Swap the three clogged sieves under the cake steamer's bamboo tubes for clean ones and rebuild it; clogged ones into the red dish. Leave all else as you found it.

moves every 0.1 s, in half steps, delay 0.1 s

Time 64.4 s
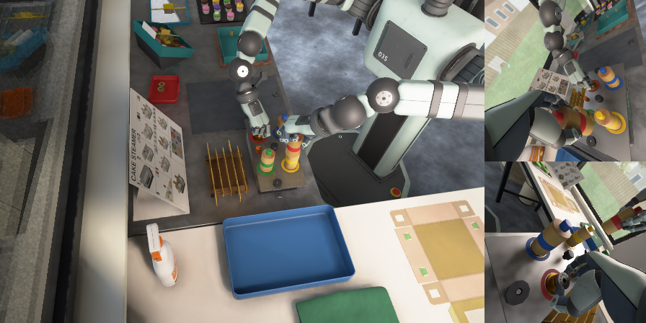C555 R522705425500600500553500415011t513522591i515554592m506538553r492536547e533626503 L542675393500600500587500450028t512482604i521441605m504442605r491464547e630610367

Rt499500500i500499500 Lt504472490i497517495m501511496
Rt499499500i500501500
hold
Rt500499500i500501500
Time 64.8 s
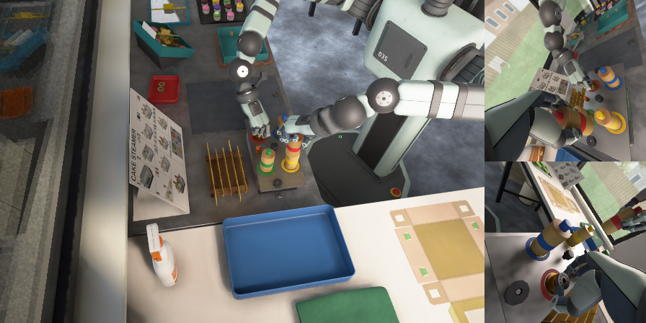C555 R522705425500600500553500415013t513521591i515556592m506538553r492536547e533626503 L542675393500600500587500450028t513482604i521441605m505442605r491464547e630610367

Rt500498500i500501500
Rt500495499i500504499
Rt500496499
Rt500499500m500499503r500499503
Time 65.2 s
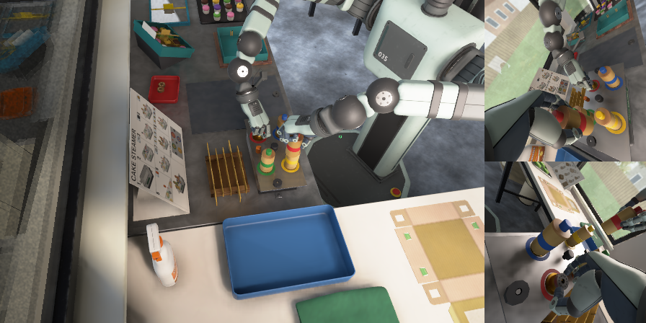C555 R522705425500600500553500415016t513519591i515557592m506538553r492536547e533626503 L542675393500600500587500450028t513482604i521441605m505442605r491464547e630610367

Ri499501500m500500505r500499504
Rt501502500m500500505r500499504
Rm500500505r500499504
R502494500m500499504r500499504
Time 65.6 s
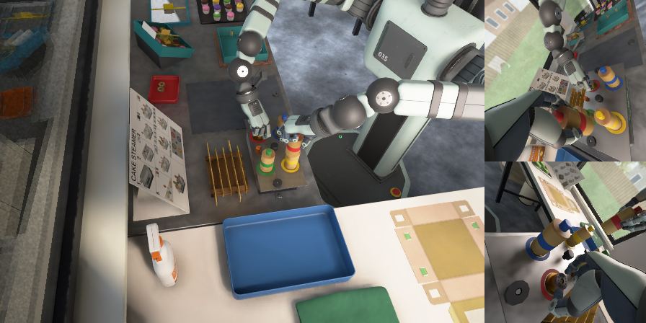C555 R522705425500600500553500415018t513518591i514560591m506538558r492535551e533626503 L542675393500600500587500450028t513482604i521441605m505442605r491464547e630610367

R502486500m500499504r500499504
R502484500500498498500
hold
R502498502500500500500
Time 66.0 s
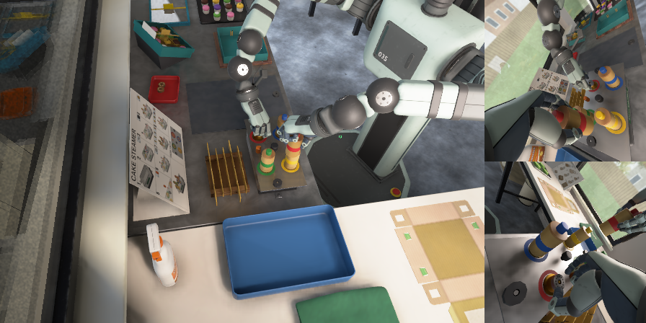C555 R522703425500600500553500415016t514519591i514560591m506537562r492534555e533625503 L542675393500600500587500450028t513482604i521441605m505442605r491464547e630610367

hold
hold
R502498500t500503500i500497500
R500498498t501507500i501493500
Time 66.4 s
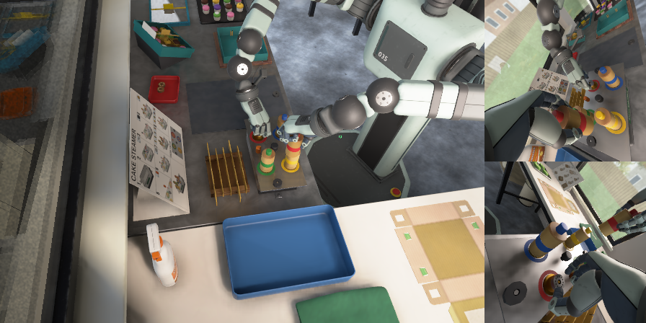C555 R522703425500600500553500415016t514519591i514559592m506537562r492534555e533625504 L542675393500600500587500450028t513482604i521441605m505442605r491464547e630610367

Rt501510500i501490500
R500498500t500501500i500499500
R500498500t500501499i500498499m500500499r500500499
Rt500497500i500497500m499500500r500499500
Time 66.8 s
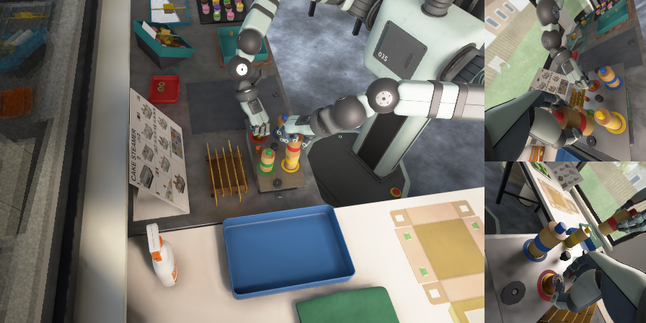C555 R522703425500600500553500415007t514525590i515554591m506537562r492534555e533625503 L542675393500600500587500450028t513482604i521441605m505442605r491464547e630610367

R502500500t500501500
R502504500t500503500i500497500m500500501
R502506500t500504500i500498500
R502508502t500504500r500501500
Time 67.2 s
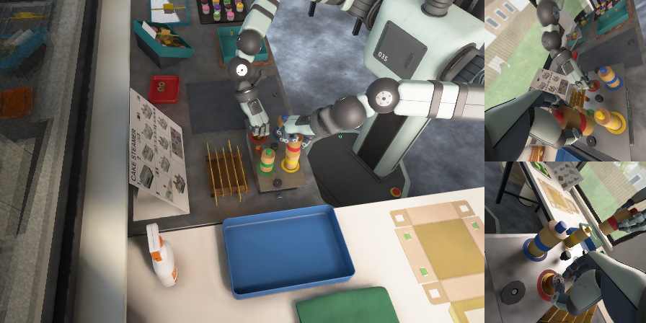C555 R522704425500600500553500415003t514527590i515550592m505536562r492533556e533626503 L542675393500600500587500450028t513482604i521441605m505442605r491464547e630610367

R502508502t500501500
R502506502t501501499i501496499m500500499r500501499
R502508500t501505497i501494497m500500497r500500497
R502510502t501507496i501493496
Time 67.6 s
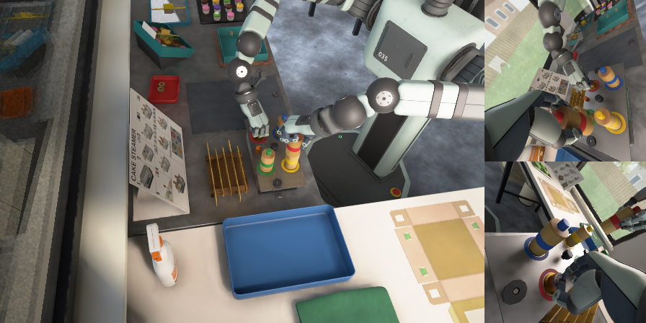C555 R522705424500600500553499415000t515530589i516546590m505536561r492534554e533627503 L542675393500600500587500450028t513482604i521441605m505442605r491464547e630610367

R502512502i501496498m500500497
R501512504t500502500i500499501m500500497r500500498
R501512504t500500501i500501502r500500498
R501512504502500500500t499499502i499502503m500500497r500500498
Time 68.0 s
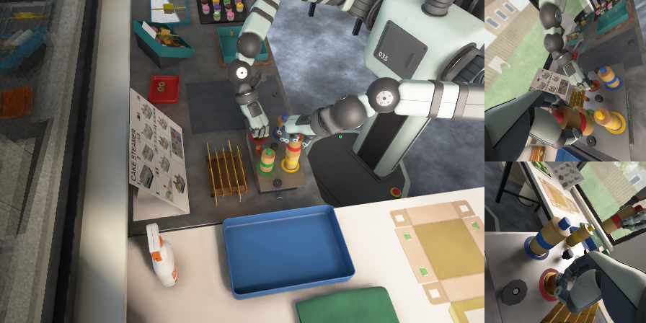C555 R522706424500600499553499415000t515533587i517543588m506536557r492534551e533627502 L542675393500600500587500450028t513482604i521441605m505442605r491464547e630610367

Rt499498502i499503503r500500498
Rm500501498r500501499
Rt500497502i499504503m500500501
R501502504t500496503i499506504r500501501
R501482504t499490504i498512504r500500503
R495456507502508500500t498485503i497518503m500500502r500499504 L496498511
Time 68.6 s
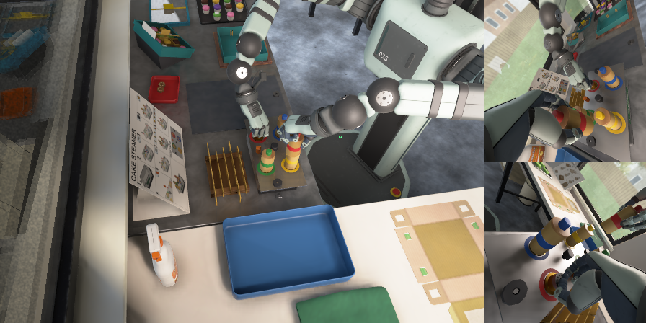C555 R522705425500600500553500416000t515532588i516544589m506537556r492535550e533627502 L542675393500600500587500450028t513482604i521441605m505442605r491464547e630610367

R481432513500522500500t499486501i498516501m500500505r500499504 L486496532
R465424524500532500500t499490501m500500505r500499503 L473496556502500500500
R444432537500538500500t500495499 L460498574502500498500
R429444542500540500500 L452500583502500498500
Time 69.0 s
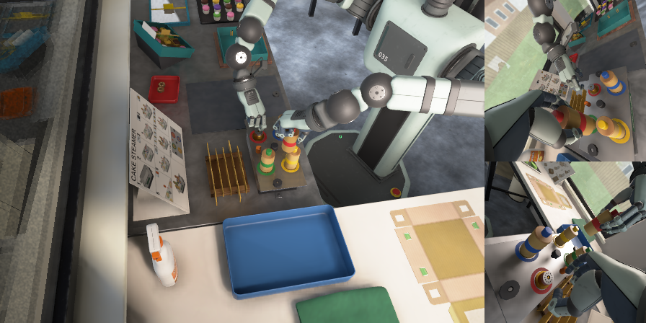C555 R518694427500600500542500409020t514517591i514563592m506536561r492534555e535621508 L539675399500600500587500450028t513482604i521441605m505442605r491464547e626609370

R420456546500542500500t500499499 L452500587502500498500
R420466548500540502500e500500531 L454504585
R422472549500540502500e498506524 L454514583502500500500
R433480543500534500500 L464532565502500500500
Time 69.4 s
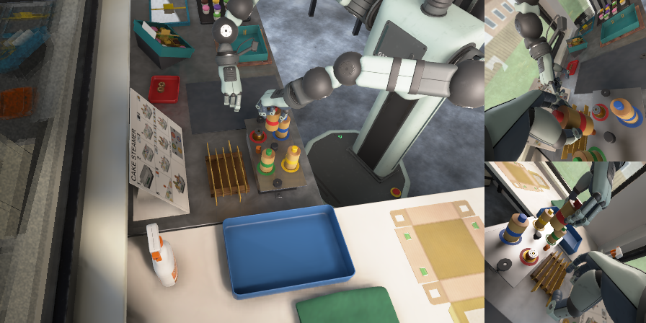C555 R499683438500600500509500400023t514514590i514564592m506537562r492533555e536618518 L527676419502600502587500450028t513482604i521441605m505442605r491464547e610610383

R450486529500524500500 L481558535
R473492515502512500500 L496564511
R491496504 L502552502e485538493
L502536498
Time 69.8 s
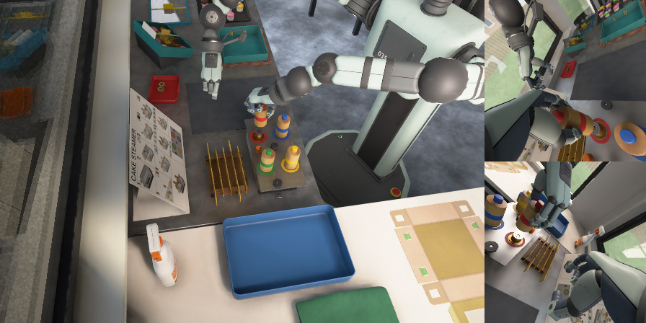C555 R490681444501600500494500400023t514514590i514564592m506537562r492533555e536618519 L523686426502600503587500450028t513482604i521441605m505442605r491464547e605615386

R504498501500500502500 L502528498
L504518501
L504508501
hold
